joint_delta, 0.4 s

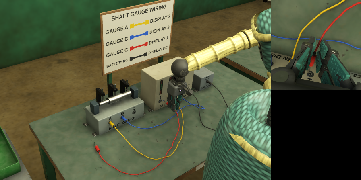R joints 131 68 36 129 -92 -68 70, 563 -359 937, 7 -2 -100, 26 97 0, 12. Torso joints 666. Base. Camera -47 740 1869, 51 -65 -56, -78 -63 2

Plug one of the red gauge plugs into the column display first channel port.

R482477502482501520502488 B500500500
